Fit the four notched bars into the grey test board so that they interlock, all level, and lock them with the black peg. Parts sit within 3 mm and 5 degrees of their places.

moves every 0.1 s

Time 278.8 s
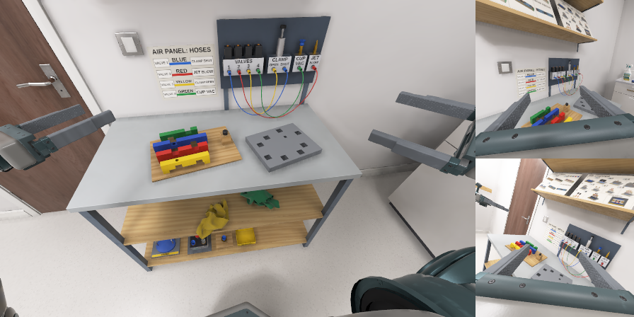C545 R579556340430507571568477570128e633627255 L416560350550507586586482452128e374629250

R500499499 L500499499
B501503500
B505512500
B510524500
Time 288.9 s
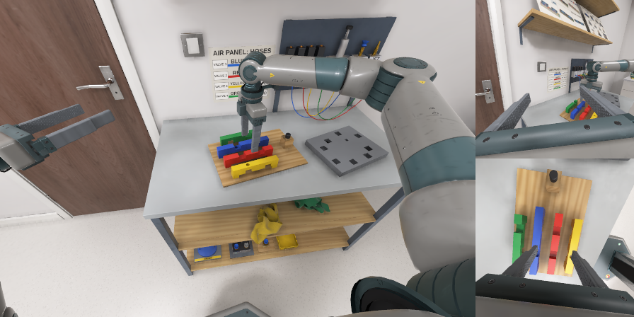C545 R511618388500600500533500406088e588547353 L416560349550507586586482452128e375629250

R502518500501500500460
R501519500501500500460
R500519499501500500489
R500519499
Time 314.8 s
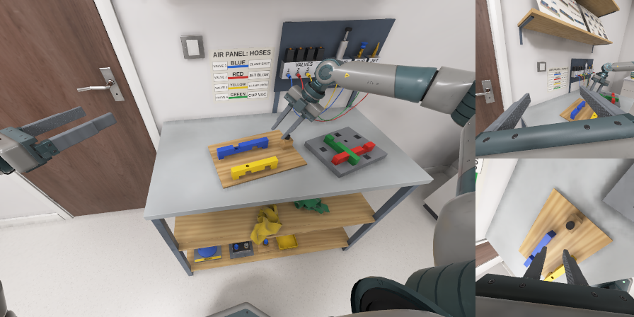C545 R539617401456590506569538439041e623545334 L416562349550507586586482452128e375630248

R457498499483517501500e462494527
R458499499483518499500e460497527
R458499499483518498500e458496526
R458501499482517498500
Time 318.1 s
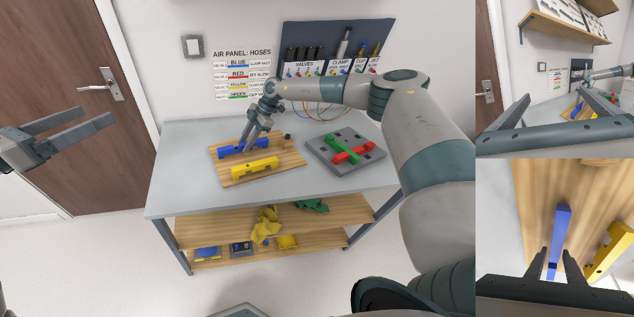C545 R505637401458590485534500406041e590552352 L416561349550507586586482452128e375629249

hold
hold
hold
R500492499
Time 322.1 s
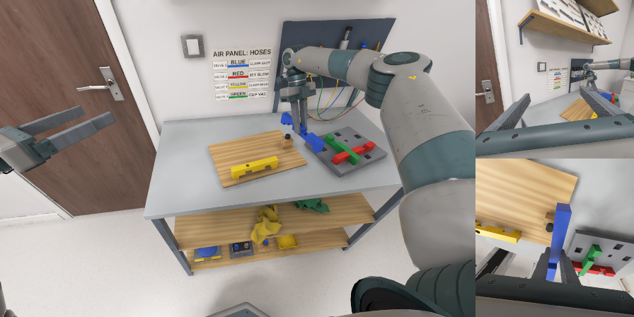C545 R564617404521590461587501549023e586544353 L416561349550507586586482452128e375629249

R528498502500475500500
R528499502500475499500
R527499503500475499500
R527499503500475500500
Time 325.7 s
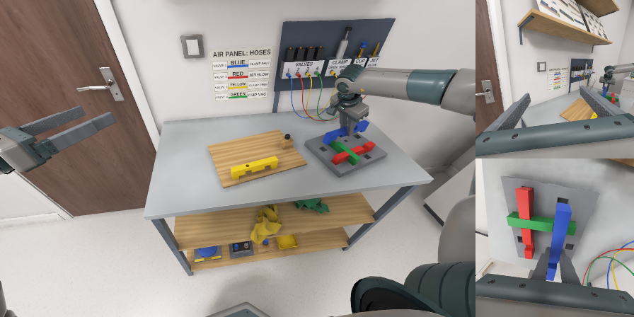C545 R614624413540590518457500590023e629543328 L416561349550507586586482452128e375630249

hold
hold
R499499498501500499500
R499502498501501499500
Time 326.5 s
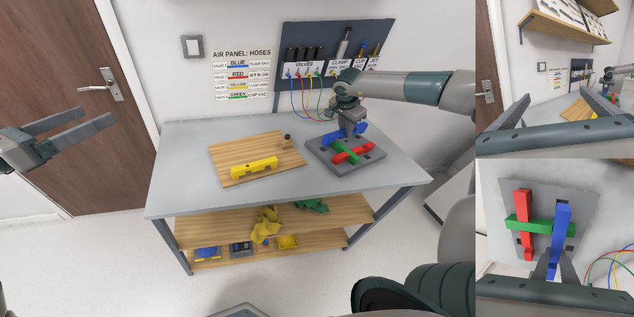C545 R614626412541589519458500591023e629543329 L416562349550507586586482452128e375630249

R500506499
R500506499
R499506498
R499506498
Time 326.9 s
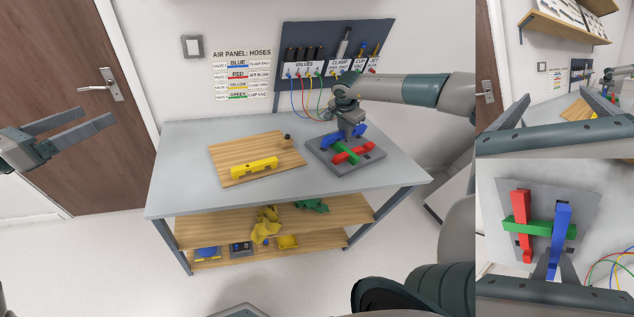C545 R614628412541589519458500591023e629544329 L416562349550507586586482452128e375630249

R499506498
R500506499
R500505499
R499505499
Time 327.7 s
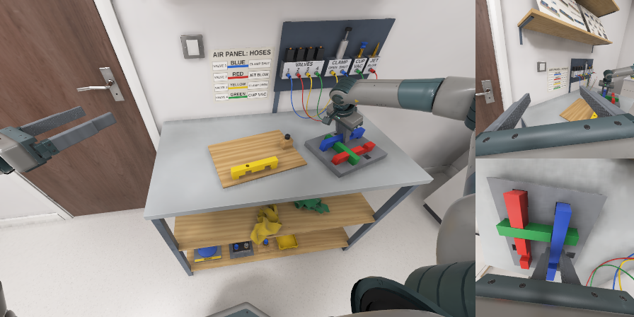C545 R614633412540590518458500591023e628546330 L416562349550507586586482452128e375630249

R499507498
R499507499
hold
R499501499
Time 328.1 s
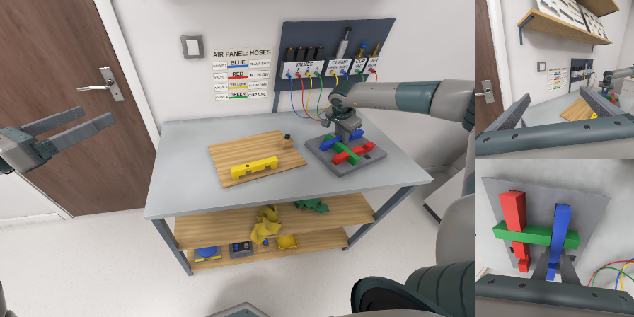C545 R614636412541590519458500591023e628547330 L416562349550507586586482452128e375630249

hold
hold
R499499498500500499515
hold
hold
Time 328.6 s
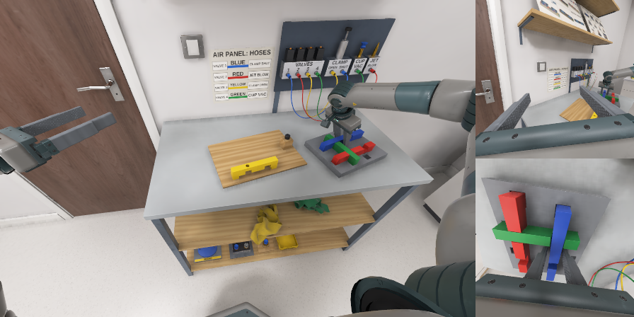C545 R614636412541589518458500591038e627547331 L416562349550507586586482452128e375630249

hold
R500498499
R500488499
R500474499
R494459498502500501500
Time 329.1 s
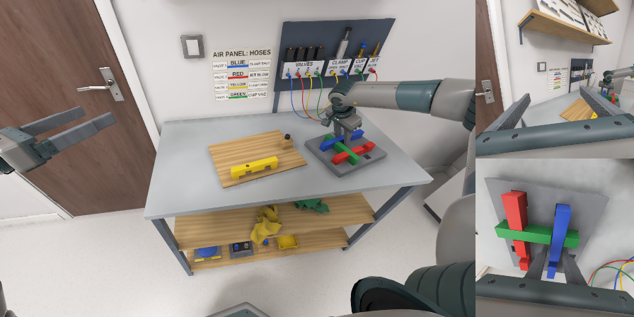C545 R614634412541589518458501591038e628546330 L416562349550507586586482452128e375630249

R486450495504499503500
R471454491509498506500
R458464487513498510500e517490481
R447478484515497515500e518496480
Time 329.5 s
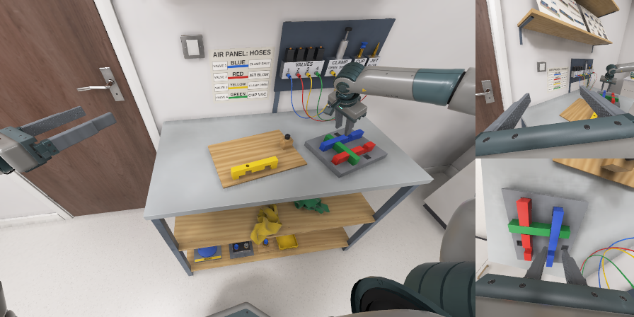C545 R606619410536590527457490590038e633541325 L416561349550507586586482452128e375630249

R442488483515497519500
R439495481512496522500
R437498480509496524500
R436499478505496525500
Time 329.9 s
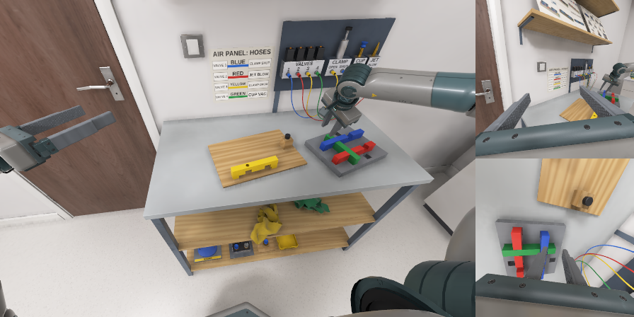C545 R587616405514590541458468585038e639542319 L416561349550507586586482452128e374629249

R436500477502496525500
R435500476497496525500e503503497
R436500475493496525503e500502501
R436499474489496524500e494498507
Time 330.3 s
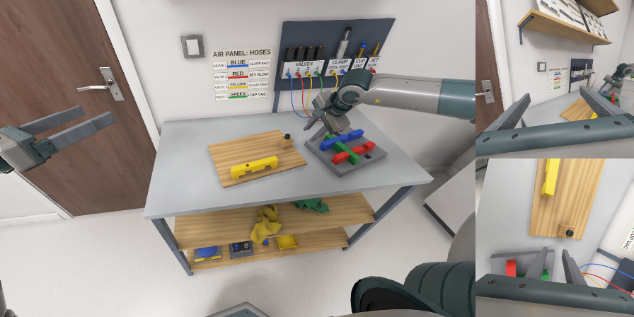C545 R566616397488590541465458584039e640544317 L416561349550507586586482452128e374629249

R436499473486496522500
R437499472483496519500
R437498472480496516500
R438499470478496513500
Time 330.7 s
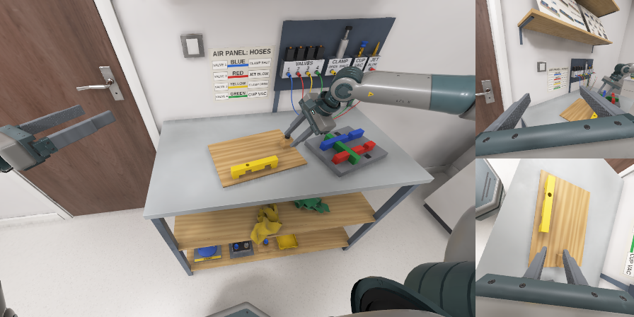C545 R548615390468591527470464588041e636543322 L416561349550507586586482452128e374629249

R439499469476496509500
R441502469476496505500e457496540
R443506470476496501500e451496542
R451512475481497499500
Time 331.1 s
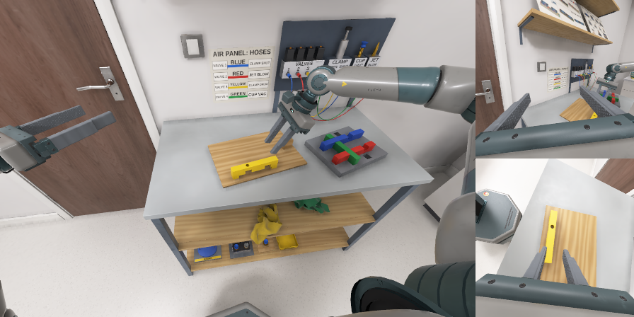C545 R526617379459591497468489594041e624543333 L416561349550507586586482452128e375629249

R462518480487498498500
R476518487
R487514492
R495509496
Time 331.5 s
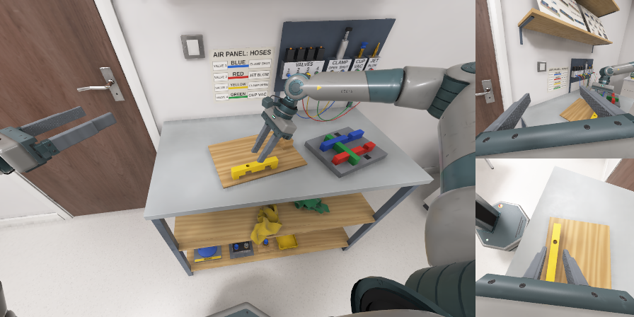C545 R517623374461591486466500594041e615544340 L416562349550507586586482452128e375630248

R498506498
hold
R500502499
hold
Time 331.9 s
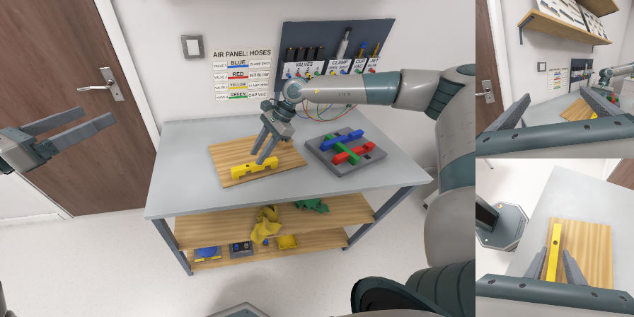C545 R516625374461591486467500594041e614545341 L416562349550507586586482452128e375630249

hold
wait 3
R501500500
hold
hold
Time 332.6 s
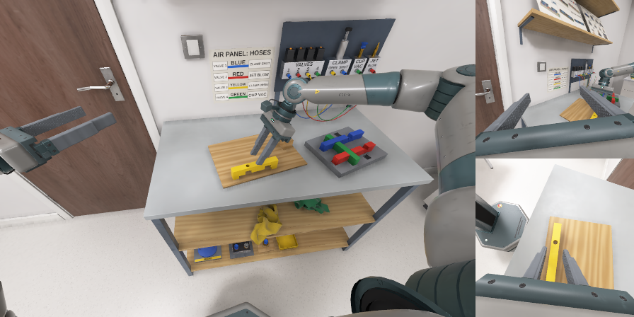C545 R516625374461591486467500594041e614546341 L416562349550507586586482452128e375630249

hold
R499506498
R498514498
R498522498500499501500
R499525499
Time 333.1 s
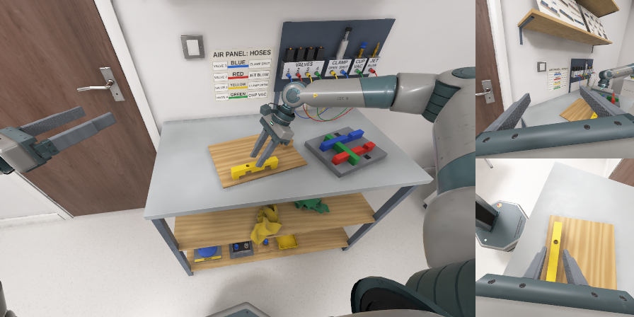C545 R516629374461591486466500594041e614547341 L416562349550507586586482452128e375630249

R500524499
R500520499500500500500
R500513499
hold
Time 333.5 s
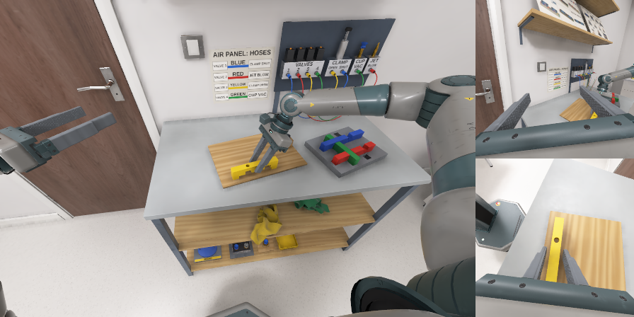C545 R516636374460591485466500594041e613551342 L416562349550507586586482452128e375630249

hold
hold
R501499499500500500460
hold
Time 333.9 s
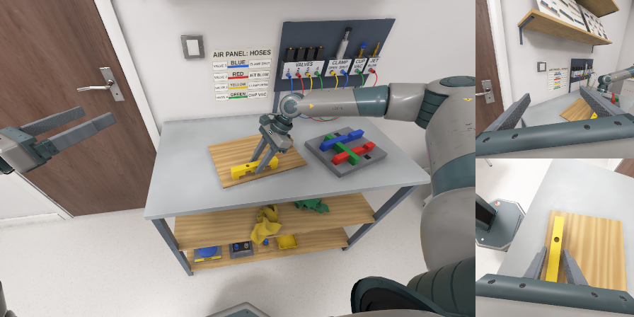C545 R516637374460591486466500594030e613552342 L416562349550507586586482452128e375630249

R500499499
hold
R500497499
R500487499e499492500 Le500500501
R500474499e501486499
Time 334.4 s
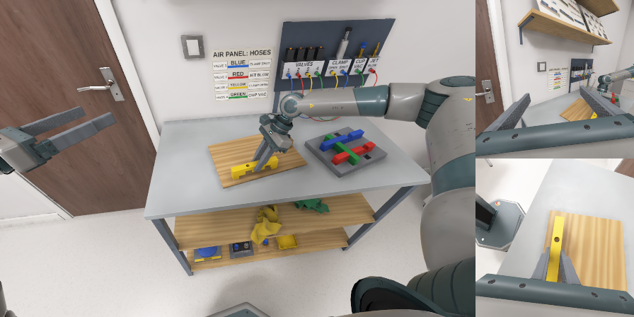C545 R516636374460591485466500594023e613551342 L416562349550507586586482452128e375630248

R500462499e502481498
R500458498
R499468498
R500482499
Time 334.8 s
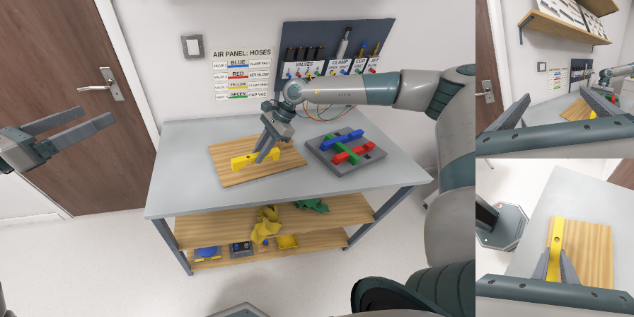C545 R516624374460591486466500594023e614545341 L416561349550507586586482452128e375629249

R500493499
hold
hold
hold
R508489502500501500500
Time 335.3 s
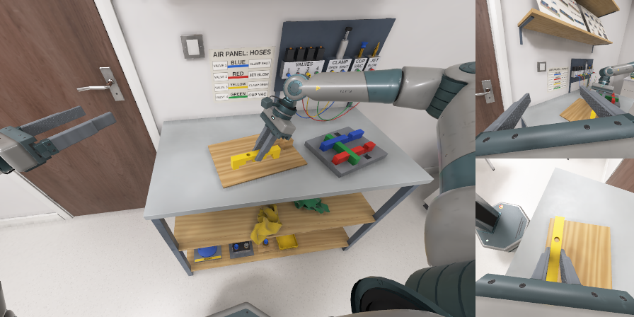C545 R516623374460591485466500594023e614544341 L416561349550507586586482452128e375629249

R519482505500504500500
R534480510500510500500
R545487513500516500500
R552493515500520500500
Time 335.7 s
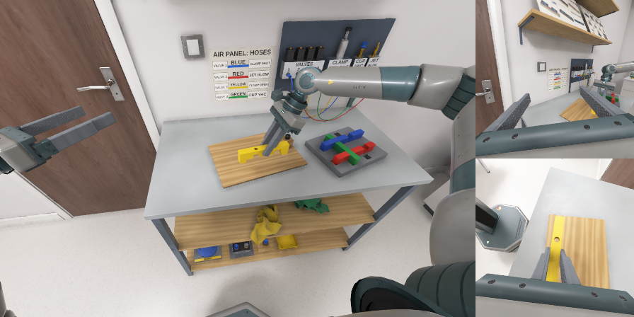C545 R525618376459591489475500597023e622543336 L416561349550507586586482452128e375629249

R554497517500522500500e536501469
R554498517500523500500e532500470
R553499517500524500500
R553499517500524499500
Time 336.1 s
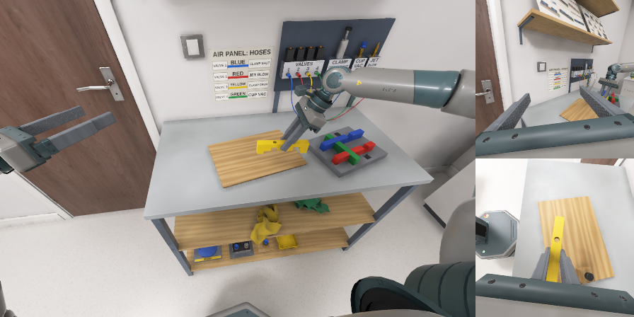C545 R542617382457590500500500600023e633543325 L416561349550507586586482452128e374629249

R553499517500524499500
R554499517500524499500
R554499517501524500500
R554498517501524500500
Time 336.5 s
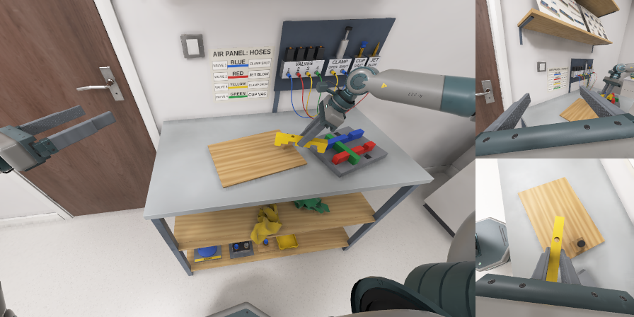C545 R560617389459591511527500596023e641546316 L416561349550507586586482452128e374629249

R554498517501524500500
R555498517500524500500e515501477
R555499517500524499500e513502480
R555499516500524499500e511502482
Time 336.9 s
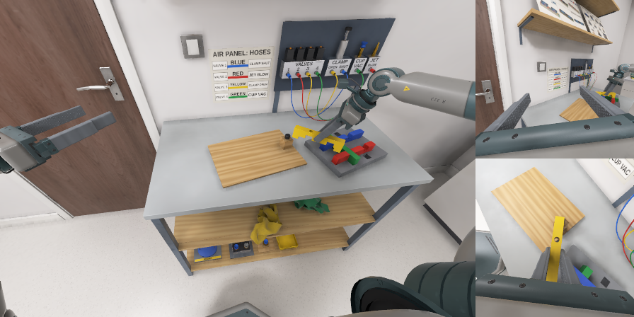C545 R578617395463590522552500585023e647547307 L416561349550507586586482452128e374629249

R555499516500524499500
R555498516500524500500
R555498516500524500500
R555499515500524499500
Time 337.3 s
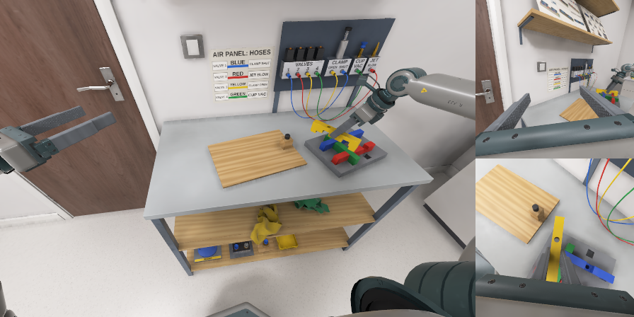C545 R596617400471591531574501568023e650549302 L416561349550507586586482452128e374629249

R555499515501524499500
R555500515501522499500
R553502515501518499500
R544507512500512499500
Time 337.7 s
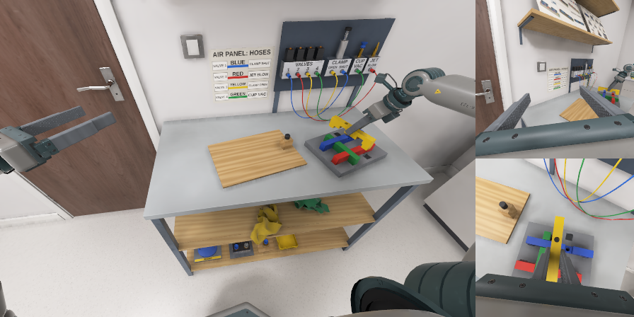C545 R614618406480591537588500547023e652550299 L416561349550507586586482452128e374629249

R533512508
R519513504
R508511501501501500500
R502507500
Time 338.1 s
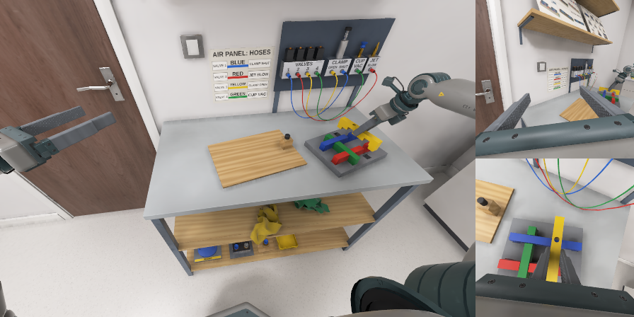C545 R623622408482591538591500542023e651551299 L416561349550507586586482452128e374629249

R500504499
R499501499
hold
hold
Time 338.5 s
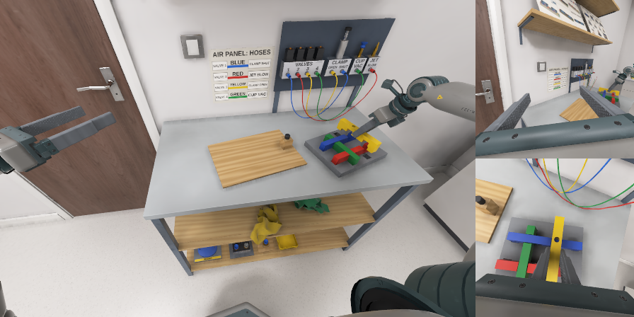C545 R623624408482591539591500542023e651551299 L416561349550507586586482452128e374629249

R499499499
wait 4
R499497498
hold
hold
hold
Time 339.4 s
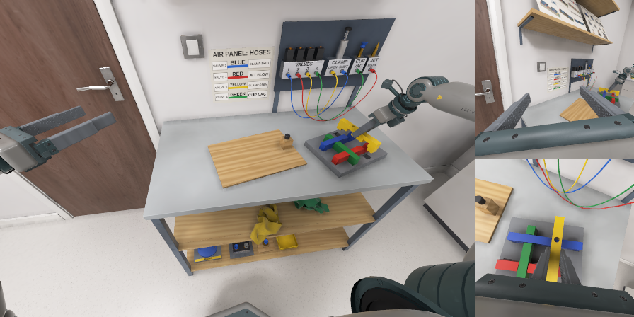C545 R623624408482591538591500542023e651551299 L416561349550507586586482452128e374629249

R499499499
R499501499
R499503499
R499504499
R499505499
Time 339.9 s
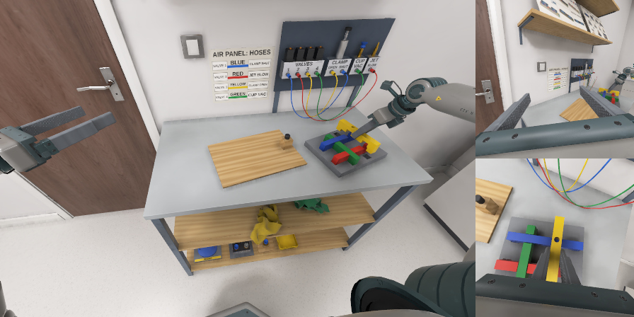C545 R623625408482591538591500542023e651551299 L416561349550507586586482452128e374629249

R499506499
R499506499500500500500
R499505499
R499505499
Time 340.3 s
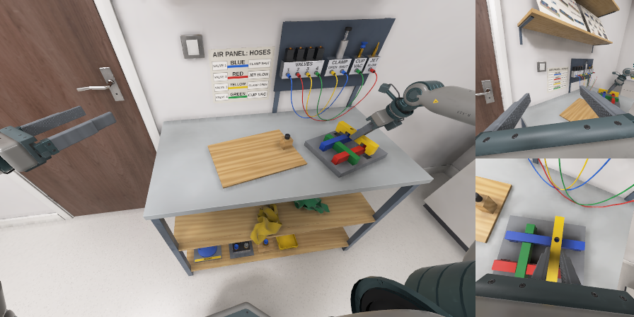C545 R623627408482591538591500542023e651551300 L416561349550507586586482452128e374629249

R500506499
R500506499
R500506499
R500505499
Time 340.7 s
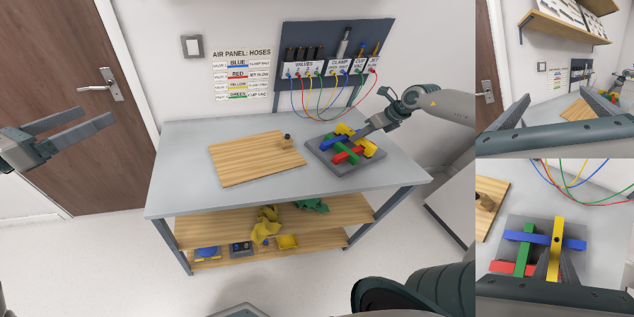C545 R623630409482591538591500542023e651552300 L416561349550507586586482452128e374629249

R500505499
R499506498
R499506498
R499507498
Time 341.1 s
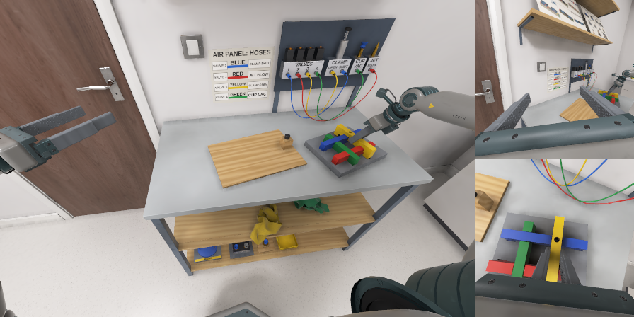C545 R623631409482591538591500542023e651552301 L416561349550507586586482452128e374629249

R500509499
R500511499
R500513498e498499504 Le500500501
R500513498
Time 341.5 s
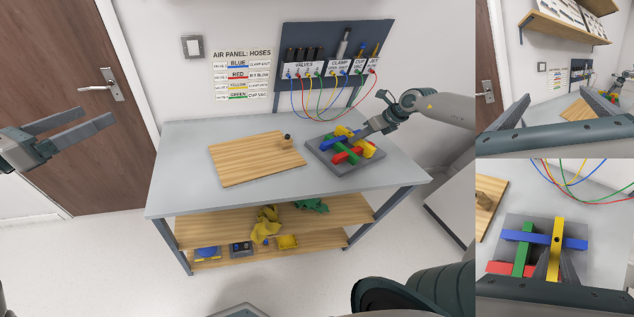C545 R623632410482590539591500542023e651552302 L416561350550507586586482452128e375630250

R500499499
R500499498
hold
hold
